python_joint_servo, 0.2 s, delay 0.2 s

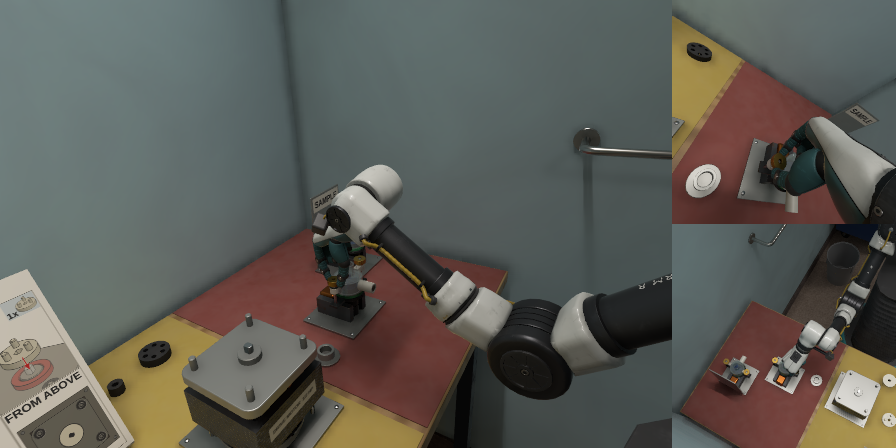R joints 45 4 85 -5 -88 11, 634 -287 118, 0 -1 -100, 97 -26 1, 10, tips 15 28 124, 16 62 125, 7 45 63, -10 43 56, -22 42 51. Torso joints 285. Base. Camera 232 261 526, 53 -75 -40, -83 -55 -7
arm.servo_j([0.779, 0.074, 1.480, -0.089, -1.538, 0.201])
arm.gripper.move(0.010)
arm.move_thumb(0.015, 0.028, 0.124)
arm.move_index(0.016, 0.062, 0.125)
arm.move_middle(0.007, 0.045, 0.063)
arm.move_ring(-0.010, 0.043, 0.056)
arm.move_little(-0.022, 0.042, 0.051)
torso.move(0.285)
base.move(0.000, 0.000, 0.000)

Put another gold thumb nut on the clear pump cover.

arm.servo_j([0.778, 0.073, 1.480, -0.090, -1.536, 0.201])
arm.gripper.move(0.021)
arm.move_thumb(0.015, 0.019, 0.124)
arm.move_index(0.016, 0.073, 0.126)
arm.move_middle(0.007, 0.045, 0.065)
arm.move_ring(-0.010, 0.042, 0.058)
arm.move_little(-0.022, 0.041, 0.052)
